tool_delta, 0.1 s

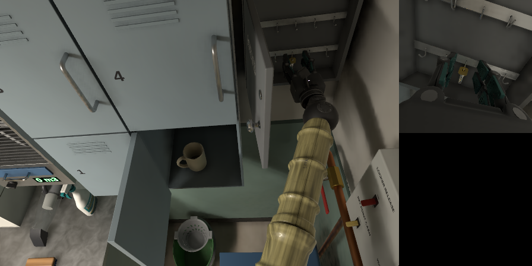R 202 616 709, -8 1 100, 100 0 8, 46. Camera 981, -13 79 60, 99 16 0

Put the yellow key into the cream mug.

R499500517501500500500
